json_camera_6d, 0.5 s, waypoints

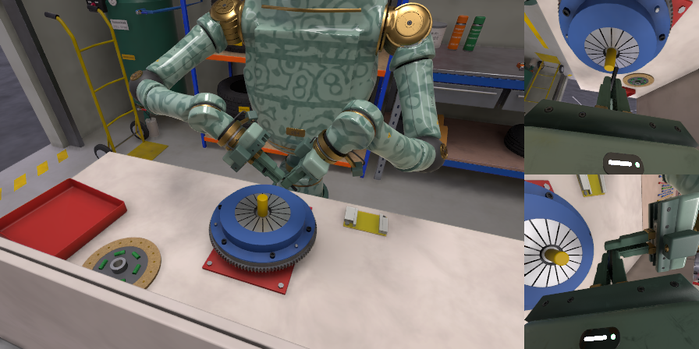R 35 2 674, 74 65 15, 58 -51 -63, 6. L 60 16 681, -57 52 63, -34 55 -76, 6. Base. Camera 642, -1 -80 -60
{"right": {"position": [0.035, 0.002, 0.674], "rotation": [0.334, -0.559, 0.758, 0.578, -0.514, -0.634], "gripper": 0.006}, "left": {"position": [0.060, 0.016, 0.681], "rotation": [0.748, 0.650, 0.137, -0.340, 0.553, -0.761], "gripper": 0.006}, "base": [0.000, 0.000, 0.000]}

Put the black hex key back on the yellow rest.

{"right": {"position": [0.033, 0.001, 0.674], "rotation": [0.330, -0.552, 0.766, 0.585, -0.517, -0.625], "gripper": 0.030}, "left": {"position": [0.060, 0.016, 0.681], "rotation": [0.750, 0.648, 0.135, -0.345, 0.557, -0.756], "gripper": 0.000}, "base": [0.000, 0.000, -0.001]}
